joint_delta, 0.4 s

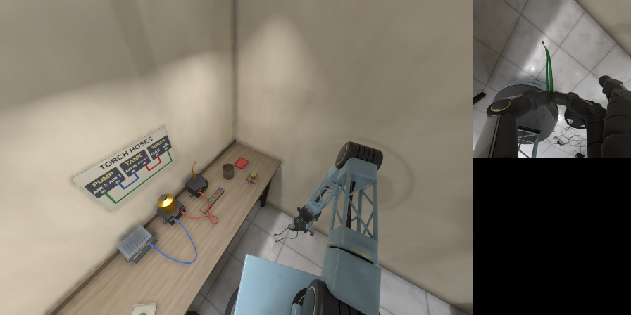R joints 13 75 3 109 33 -5 30, 552 -82 646, -1 1 -100, 26 -96 -1, 0, tips 0 -12 159, 30 95 176, 0 8 161, -30 94 176. Torso joints 660. Base. Head 15 45. Camera 19 225 1814, 68 19 -71, 27 -96 0

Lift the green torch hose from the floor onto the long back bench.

R478485479492494533490500t500513492i500499500m500480486r500500500 B500500500
